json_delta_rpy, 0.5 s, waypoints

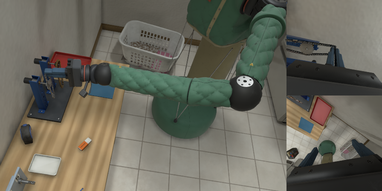R 667 -378 444, 0 0 -100, 0 -100 0, 110. L 1010 -56 277, 83 -56 0, 0 0 100, 4. Camera 1206 612 1032, -45 -41 -79, -78 62 12

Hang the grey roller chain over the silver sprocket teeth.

{"right": {"position": {"x": 0.4, "y": 0.4, "z": -0.1}, "rotation": {"roll": -0.1, "pitch": 0.0, "yaw": 0.0}}, "left": {"position": {"x": 37.8, "y": 34.0, "z": -50.6}, "rotation": {"roll": -17.0, "pitch": 10.7, "yaw": -14.0}, "grip": 0.00}}
